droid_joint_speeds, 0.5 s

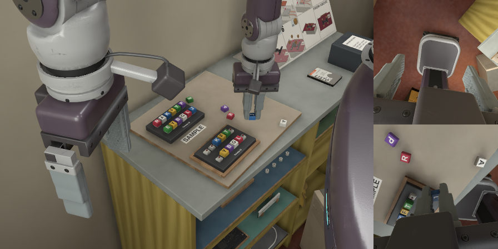R joints 41 43 45 91 1 2 30, 295 -393 69, 0 0 -100, -95 -30 0, 14. L joints -17 17 15 109 0 39 17, 404 86 328, 0 0 -100, 0 -100 0, 94. Torso joints 733. Camera 203 377 686, 24 -72 -65, -96 -30 -2

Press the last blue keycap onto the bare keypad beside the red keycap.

[-0.23, -0.12, 0.27, -0.10, 0.79, -0.05, 0.66, 1.00, 0.00, -0.01, 0.02, -0.01, 0.00, 0.00, 0.00, 0.00, 0.002]
